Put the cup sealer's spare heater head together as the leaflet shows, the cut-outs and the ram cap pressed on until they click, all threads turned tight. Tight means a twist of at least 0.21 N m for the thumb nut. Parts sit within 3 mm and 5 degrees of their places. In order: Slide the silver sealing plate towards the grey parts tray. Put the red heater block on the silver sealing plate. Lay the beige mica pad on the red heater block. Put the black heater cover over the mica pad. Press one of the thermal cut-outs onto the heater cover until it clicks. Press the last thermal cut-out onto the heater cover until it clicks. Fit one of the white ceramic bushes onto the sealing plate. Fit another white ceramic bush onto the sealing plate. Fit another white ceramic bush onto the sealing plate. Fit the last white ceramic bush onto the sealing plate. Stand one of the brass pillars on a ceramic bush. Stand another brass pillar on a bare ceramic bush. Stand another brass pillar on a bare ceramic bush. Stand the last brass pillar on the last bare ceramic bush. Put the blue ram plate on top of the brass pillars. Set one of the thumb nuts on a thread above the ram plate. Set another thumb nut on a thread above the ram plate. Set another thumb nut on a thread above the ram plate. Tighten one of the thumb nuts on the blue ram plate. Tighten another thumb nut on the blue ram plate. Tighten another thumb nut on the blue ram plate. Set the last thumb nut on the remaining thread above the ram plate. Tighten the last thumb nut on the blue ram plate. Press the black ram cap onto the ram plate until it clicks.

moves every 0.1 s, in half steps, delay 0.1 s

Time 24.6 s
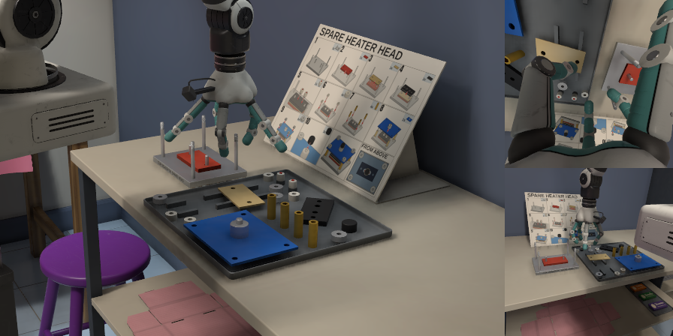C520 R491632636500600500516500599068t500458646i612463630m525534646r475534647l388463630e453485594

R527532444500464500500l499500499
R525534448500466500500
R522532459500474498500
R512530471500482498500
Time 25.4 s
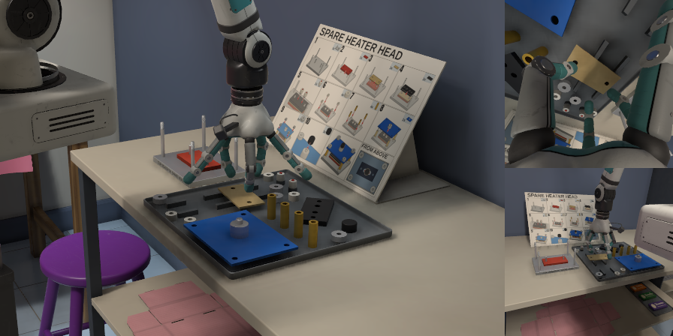C520 R497643624500600500487500599068t500458646i612463630m525534646r475534647l389464631e462490592

hold
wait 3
R502508498t500501500r500499500
R502518498t500505499i499500501m498497499r502496499l500500499
R502520498t500501500i500500499m499499500r501499500l498500498
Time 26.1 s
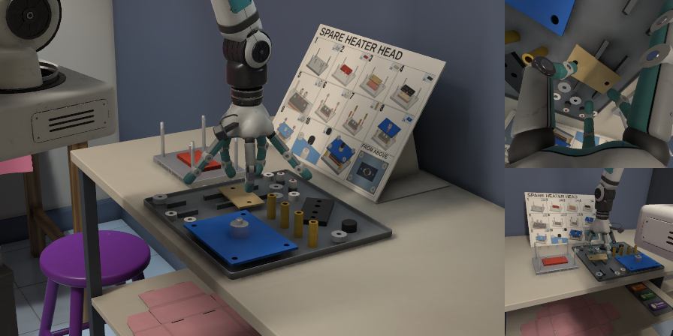C520 R497644624500600500487500599067t500459646i612463630m525534646r475534647l389464631e463491593

R500516498t500502500m498498500r502498500l498500498
R500516498t500499501m500500501r500500501l498499498
R500514498i504499496l498499498
R500508498i504499496
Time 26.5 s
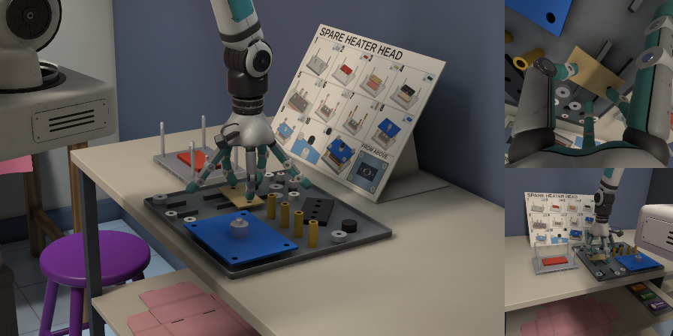C520 R498648624500600500487500599063t500460647i609464633m523532647r477532647l391465633e464494594

Rl496499496
R498502496500506500500
R498502494500512500500
R498502492500518500500t500499500
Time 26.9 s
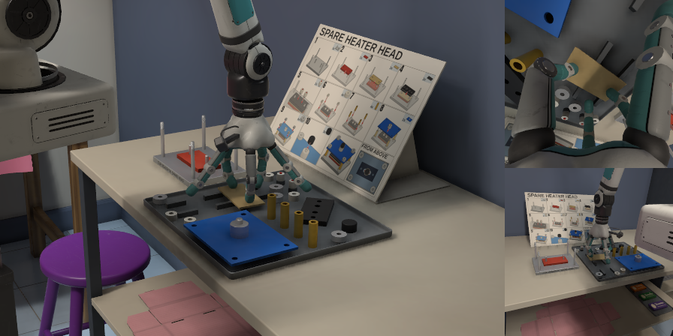C520 R498649624500600500490500600063t500461647i610464632m523532647r476532647l390465632e464494594

R495502490500522500500
R493502490500522500500
R493502490500520500500
R496502492500516500500
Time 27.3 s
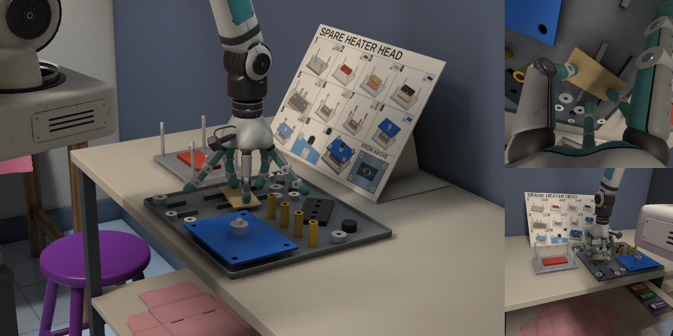C520 R497649623500600500505500600063t500461646i610464632m523532647r476532647l390465632e464494594

R496502492500512500500
Rm500500499
hold
R498498496t500498501
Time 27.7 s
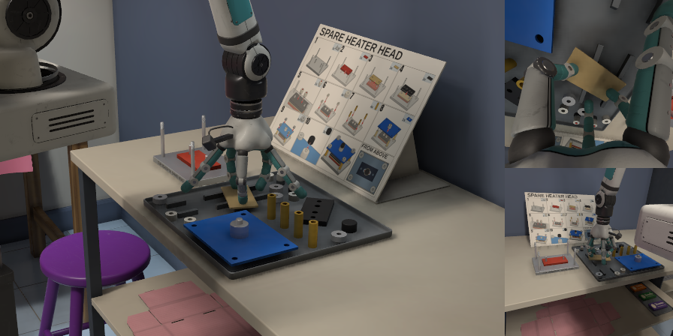C520 R497649622500600499511501599063t500461646i610464632m523533646r476532647l390465632e464494594

R498494496m501500500
R500488496
R500484498t500501500
R500480498
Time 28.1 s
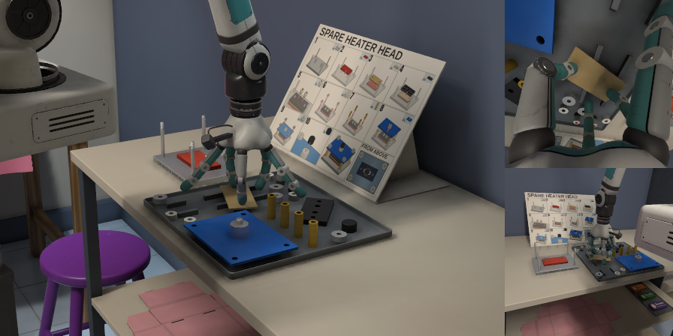C520 R497647622500600499512501599065t500459647i610464632m524533646r476532647l390465632e464492593

R500478498m500500501
R500484498
hold
hold
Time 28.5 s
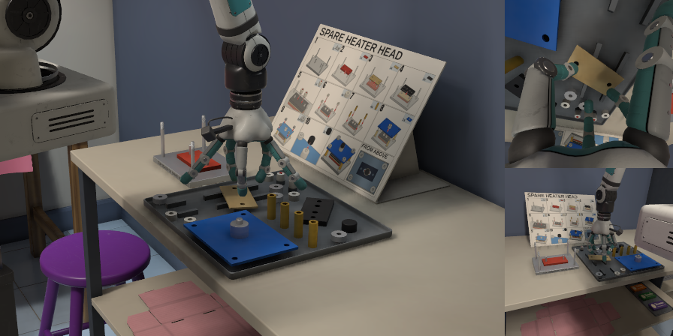C520 R497644622500600499512501599064t500460647i610464632m524533647r476532647l390465632e462490592

hold
hold
R498494496502494500500t500499500r500501500
R498490496502484500500t500497500m501502500r498503500
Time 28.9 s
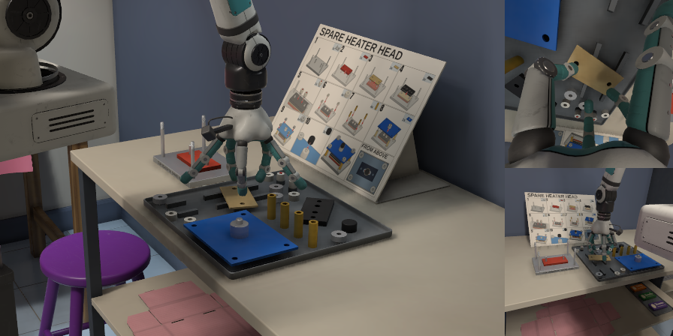C520 R497644622500600499511501599064t500460647i610464632m524533647r476532647l390465632e462490592

R498490496500476500500
R498492496500470500500
R498494494500466500500
R498494494500464500500
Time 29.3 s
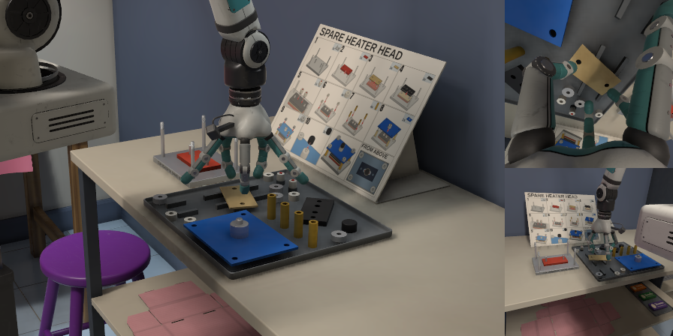C520 R496642621500600500492500600070t500457647i610464632m525534647r475535647l390465632e461489591

R498494494500462500500
R498494496500462500500
R498494494500462500500
R496494494500464500500
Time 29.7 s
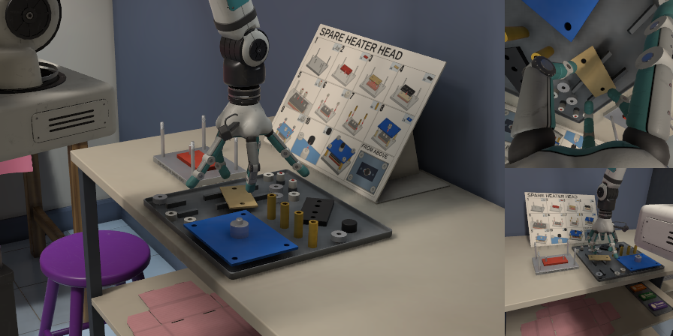C520 R496641621500600500465500594070t500457647i610464632m525534647r475535647l390465632e461488590

R496496494500464500500
R498496494500462500500
R498496494500462500500
R498496496502464500500
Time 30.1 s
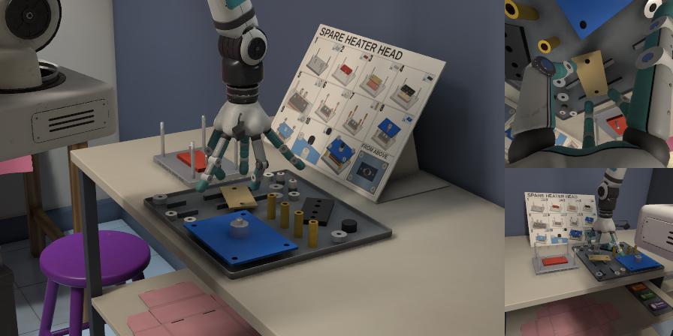C520 R495641620500600499440500580070t500457647i610464632m525534647r475535647l390465632e460487590

R498498496502464500500
R498498494500464500500
R498498494500462500500
R496498494500462500500
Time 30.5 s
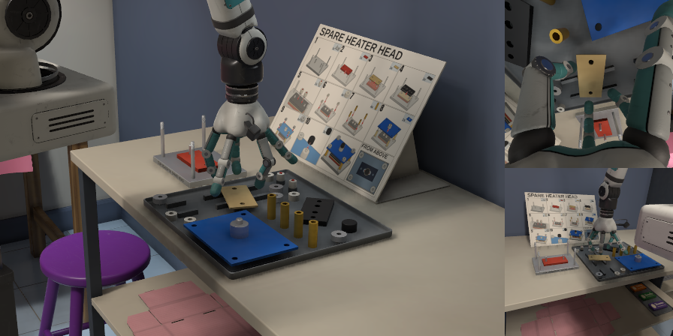C520 R495640619500600500420500561070t500457647i610464632m525534647r475535647l390465632e460487589

R496498494500464500500
R498498494500464500500
R498498494500464500500
R498498494500464500500
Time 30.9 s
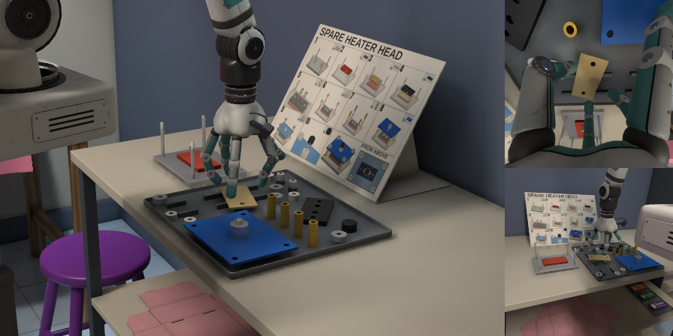C520 R494640619500600500407500536070t500457647i610464632m525534647r475535647l390465632e460486589

R498498496500462500500
R498500496500462500500
R496502494502464500500
R496502494502464500500
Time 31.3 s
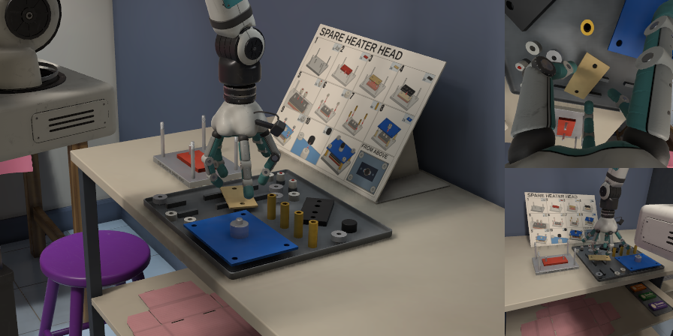C520 R494641618500600500400500509070t500457647i610464632m525534647r475535647l390465632e460486589

R498502496500466500500
R498504496500472500500
R500506496500478500500
R500508496500486500500
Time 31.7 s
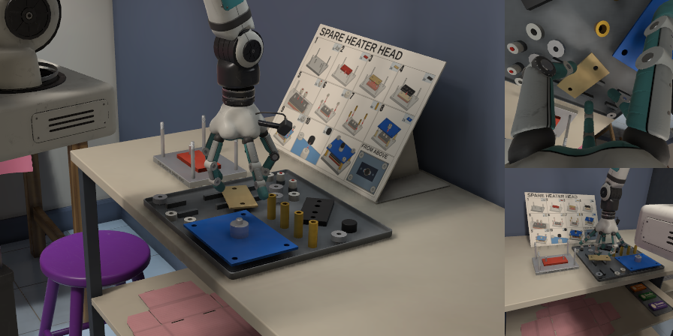C520 R493642617500600500401500486070t500457647i610465632m525534647r475535647l390465632e460487589

hold
R498500498500498500500
hold
hold
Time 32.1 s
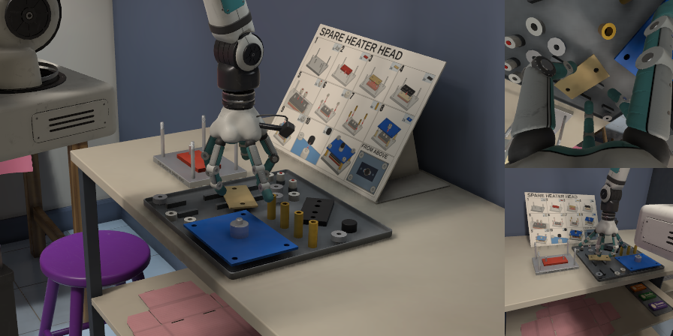C520 R493643617500600500402500481070t500457647i610464632m525534647r475535647l390465632e461487590

hold
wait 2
R500512500502496500500
R500526500502494500500
R500528500500496500500
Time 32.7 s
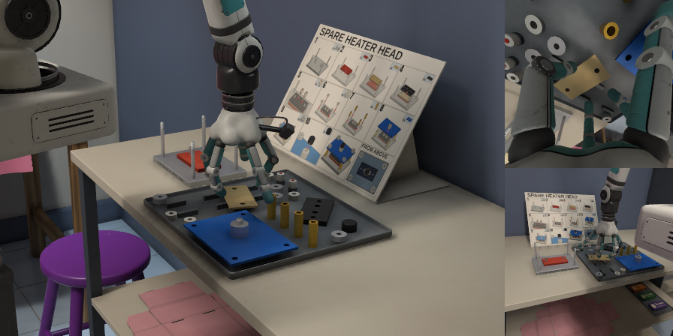C520 R493645618500600500402500479070t500457647i610465632m525534647r475535647l390465632e462489591

R500524500
R498522498
R498520496
R500510498
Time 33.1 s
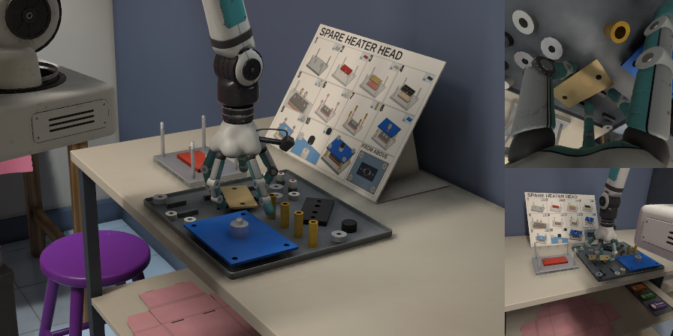C520 R493651618500600500402500478070t500457647i610465632m525534647r475535647l390465632e465493593

hold
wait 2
Rt500505499i503499497m497496499r503496499l497499497
Rt500508499m495493499r505493499
Rt500511500m494491500r507491500
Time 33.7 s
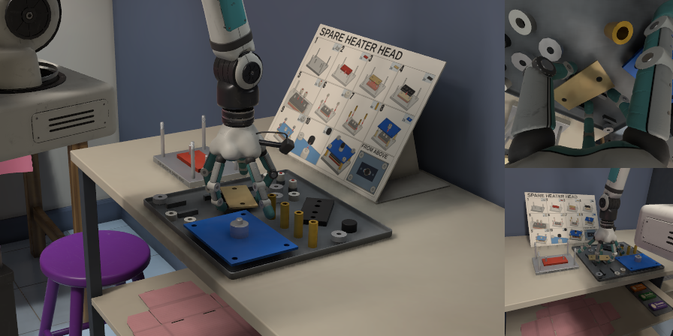C520 R493651618500600500402500478062t500461646i609465632m523531646r477532647l390465632e465494593

Rt500502500m499498500r501498500
Rt500504498i501499499m498497498r501498498l499499499
Rt500508496i498501502m496495497r503495497l502501502
R500494498i495502504l505502504
R500486498t500509497i493502505m496493498r504494498l507502506
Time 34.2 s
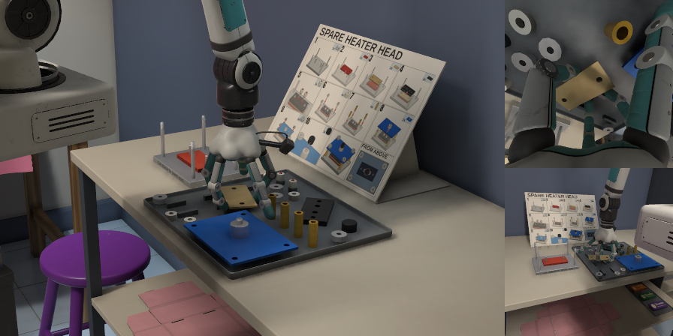C520 R493651618500600500402500478057t500464646i609465633m521530646r479530646l391465633e465493593

R500472498i494502505m497493498l507502505
R498454498i494502504r503494498l506502505
R489438511500496500500i494502504l505502503
R470430528500492500500i496501503l505502503
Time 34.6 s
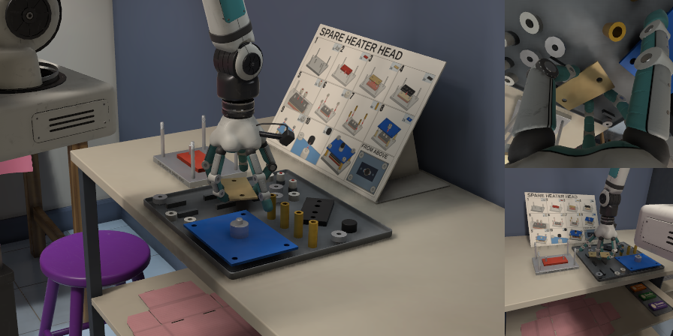C520 R493644618500600500403500478056t500464646i600467639m520530646r479530646l399467639e460487590

R455430547500490500500i496501503m498493498
R446436561500488500500i497501502l505501503
R446446575500484500500i501500499l505501503
R451456583500482500500
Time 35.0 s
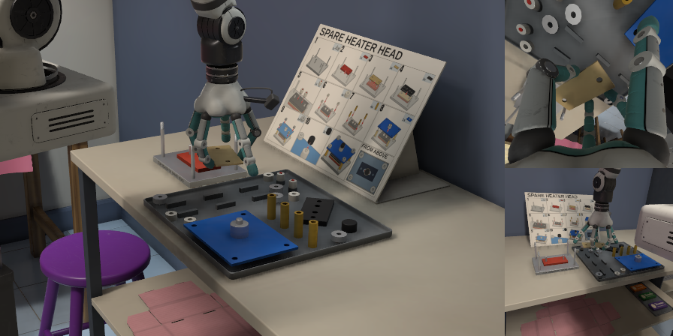C520 R483630629501600500405501470056t500464646i596469643m521529646r479530646l405469642e447479590

R459468591500482502500
R468480598502482502500r502494498
R476502598502484502500
R485528593500484500500
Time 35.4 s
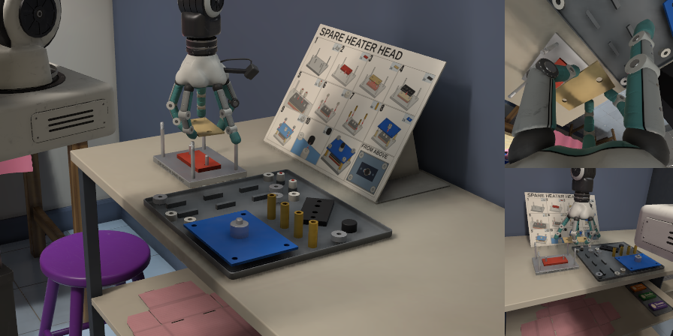C520 R474624650501600500410500457056t500464646i595469643m521529646r479530646l408470644e442482598

R495550576500486500500
R499566552502492500500
R500564526502496500500
R500548508m498493498r501493499
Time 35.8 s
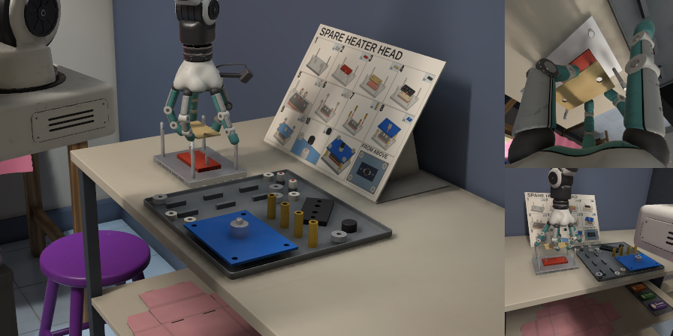C520 R473636665500600499414500450056t500464646i595469643m521529646r479529646l408470644e444494610

R500528500
hold
hold
hold
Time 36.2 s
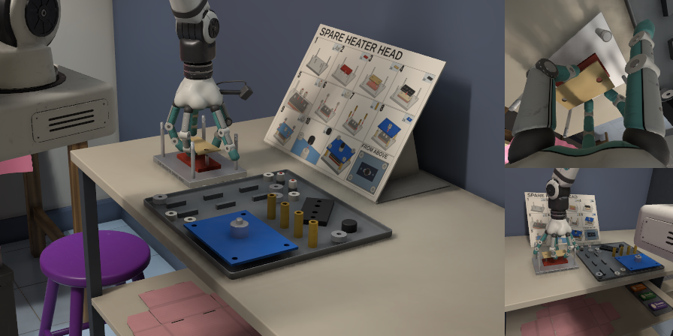C520 R473642665501600499414500449056t500464646i595469643m521529646r479529646l408470644e445496612

hold
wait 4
R502504498502500502500
R502508500502498502500
R502512498
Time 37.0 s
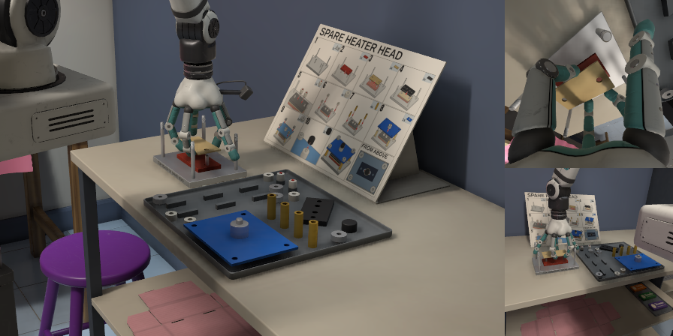C520 R473643665500600500414500449056t500464646i595469643m521529646r479529646l408470644e446497612

R500514498
R500518498m499492498
R500520498
R500518498
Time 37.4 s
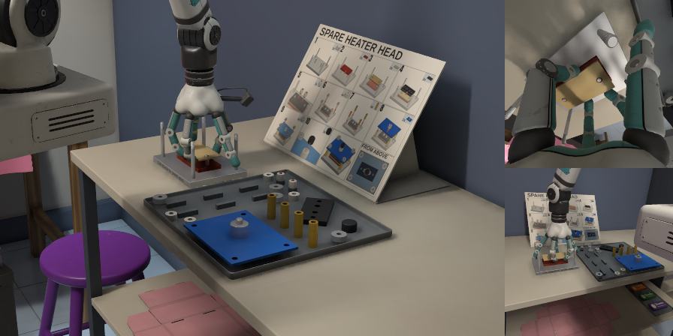C520 R473646666500600500414500449056t500464646i595469643m521529646r479529646l408470644e446500614

R500516498
hold
hold
hold
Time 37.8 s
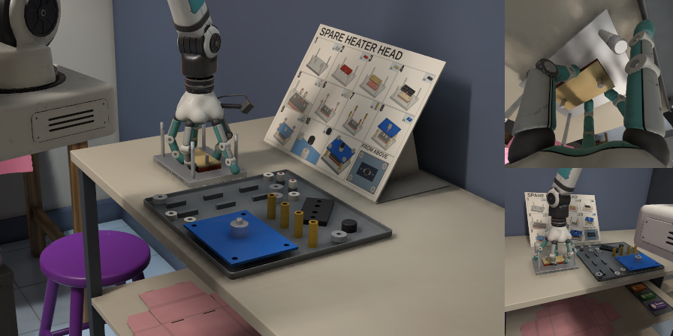C520 R473649666500600500414500449056t500463646i594470644m521529646r479529647l408470644e447502615

Rt500507498i504499497m499495499r501495499
Rt500502500i501500499m500498500r500498500
Rt500499500i501500500m501500500r500501500
Rm501500500
Rt500499500m501501500r499501500
R500500496t500499500
Rt500497500i504499498m502503500r497503500l496499498
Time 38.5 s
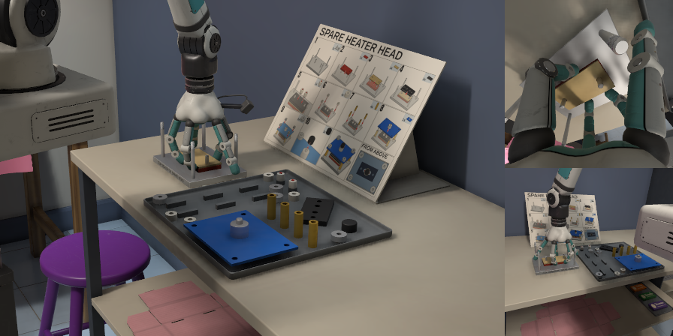C520 R473649666500600500414500449060t500462647i595470643m522530646r479531647l408470644e447502615

Rt500494500i508497495m505506500r495506500l491497494
Ri512496491m505506500r496505500l489496493
Ri508497494m503504500l489497493
Ri507498495m501501500l490497492
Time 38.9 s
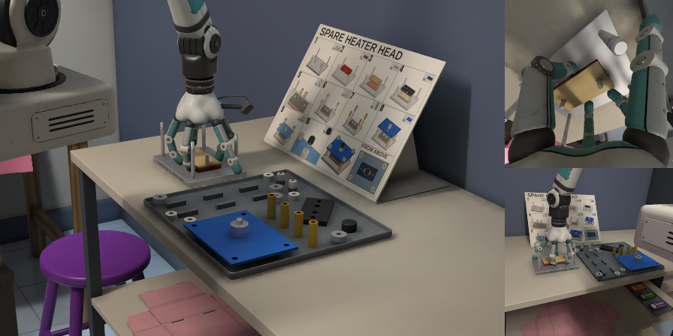C520 R473649666500600500414500449072t500456647i604467637m526536646r474535647l398467638e447502615

Ri506498495l492498493
R500494498l493498493
R500474498l493498493
R500450498i504499496l495498495
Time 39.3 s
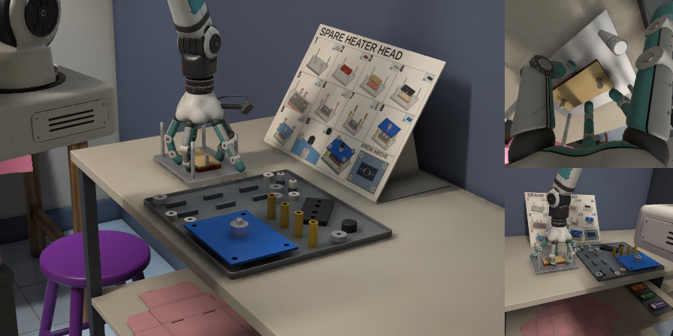C520 R473649666500600500414500449074t500456647i610465632m527536646r474536647l392465634e447500614

R502422496
R505406490500504500500i502499498l498499498
R526412468500512500500i503499497
R549432445500520502500
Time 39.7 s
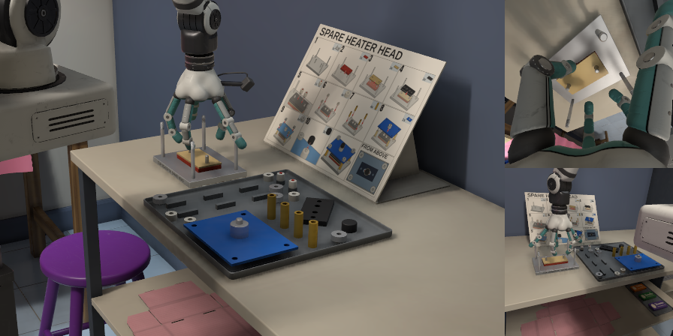C520 R474632664500600501413501450074t500455647i611464631m527536646r474536647l392465633e444489605

R568460430500526502500i502499498
R575484421498530500500i502499498
R575500417498530500500
R575508417498530500500i501500499
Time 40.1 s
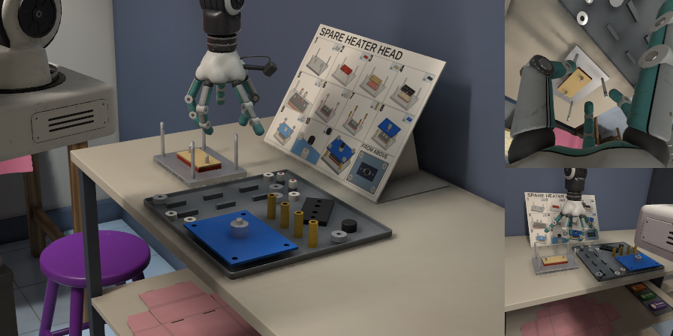C520 R489625650499600501405500469074t500455647i613463629m527536646r474536647l392465634e450485596

R575514417500530498500
R575520417500530498500
R573526418498530500500
R573530420498530500500
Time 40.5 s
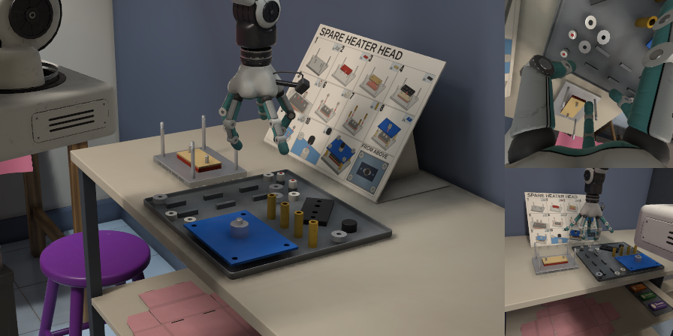C520 R505629633499600501400500491074t500455647i613464629m527536646r474536647l392465634e460487589

R573532422500530498500
R570536424500528498500
R564538430500526498500
R555538441498522498500
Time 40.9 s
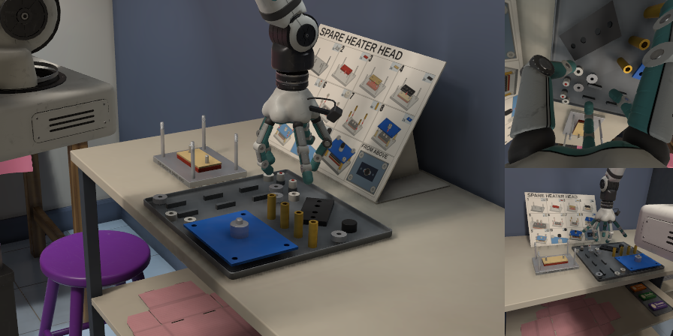C520 R521637617499600501401499512074t500455647i613464629m527536646r474536647l392465634e471493584

R538532458498514498500
R521526475500508498500
R509514487500504498500
hold
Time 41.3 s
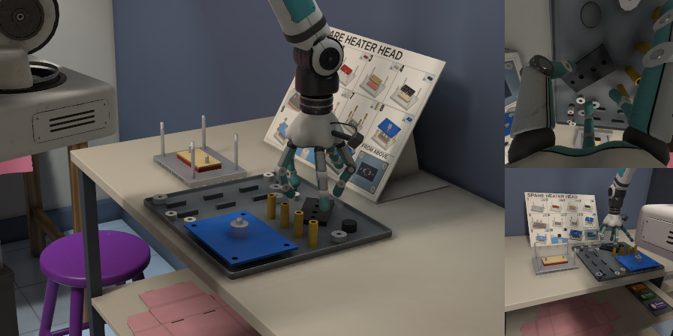C520 R529643609500600500403500522074t500455647i613464629m527536646r474536647l392465634e476498582

hold
R498498500500500500500
hold
hold
hold
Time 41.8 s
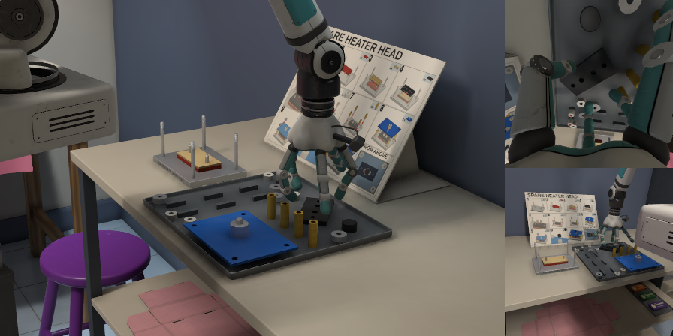C520 R529644609500600500403500522074t500455647i613464629m527536646r474536647l392465634e476498582

hold
hold
R498500500
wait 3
R498510498
R500524500
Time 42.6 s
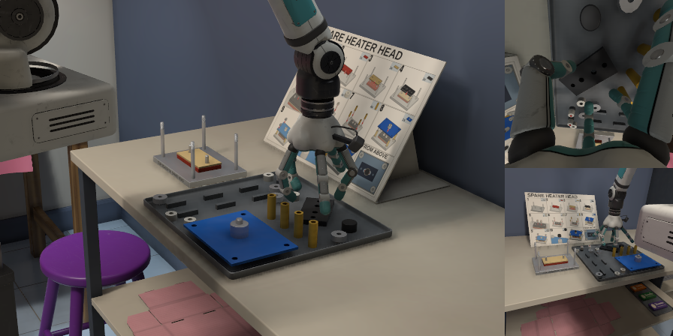C520 R529644609500600500403500522074t500455647i613464629m527536646r474536647l392465634e477498582

R500528500
R500524500
R498520498
R498518498
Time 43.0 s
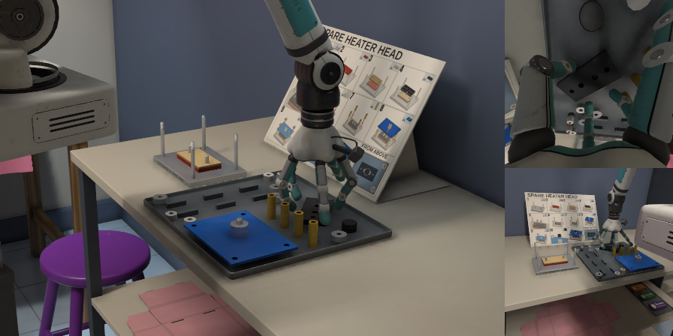C520 R529650609500600500403500522074t500455647i613464629m527536646r474536647l392465634e479503584

hold
R500502498
R500500498
hold
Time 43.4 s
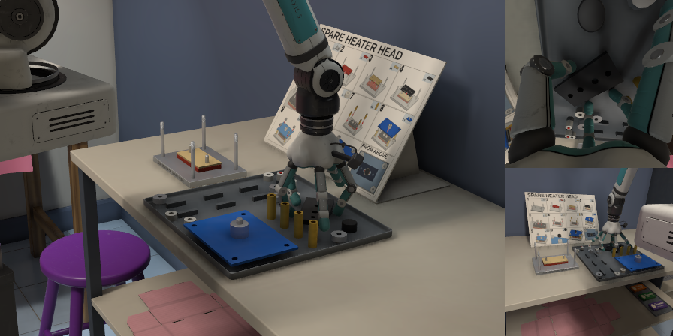C520 R529652609500600500403500522074t500456647i613464629m527536646r474536646l392465634e480504584

Rt500502500m499499500r501499500l495498495
Rt500505500m497497500r503496500
Rt500509500m495494500r505493500
Rt500510500m494492500r507490500l496499496
Rt500502500m494491501r507490500
Rt500502499i499500501m500499500r501498499
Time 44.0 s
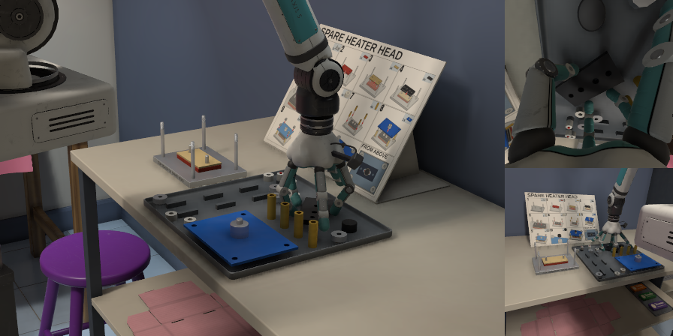C520 R529652610500600500403500522060t500464647i613464629m522531647r477532647l391464632e480503584

Rt500507497i496501503m498496498r502496498l498500499
Rt500514495i494502505m496493496r504495497l501501501
R500498498t500514495i494502505m495491496r505493497l505502504
R498490498t500514495i494502505m495490496r506491497l506502505
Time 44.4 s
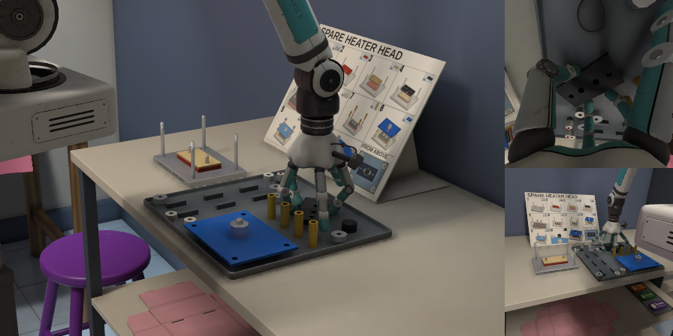C520 R529652609500600500403500523057t500465646i609465633m521530646r478531646l391465633e480504584

R498478500i494502505m495489496l506502505
R492462504500496500500i494502505r504491497l506502505
R481450509500494500500i494502504
R459438522500488500500i494502504
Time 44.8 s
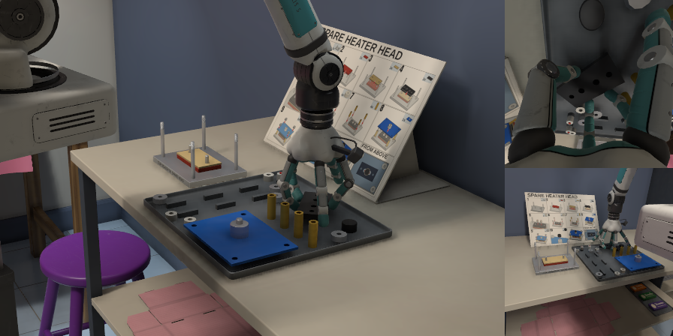C520 R528647610500600500402500521056t500465646i602467638m521530646r479531646l398467639e476498583

R440434534500484500500i494502504m496489496
R427440546500478500500i494502504
R421450555500476500500
R420460563500474502500i498500501
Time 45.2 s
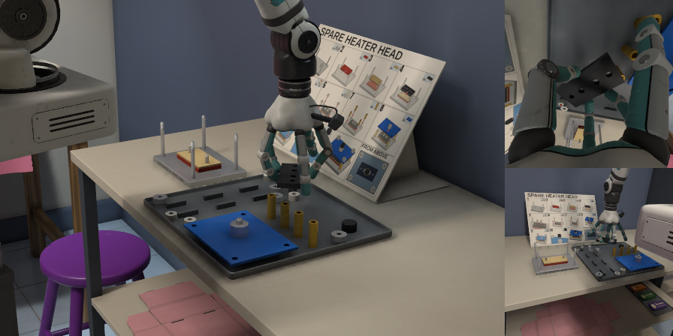C520 R515634618501600500400501507056t500465646i595469643m521530646r479531646l400468640e464487585

R420466567500472502500
R420472571500472502500
R422478573500472500500
R426484576500472500500i499501500m497489496r503491497
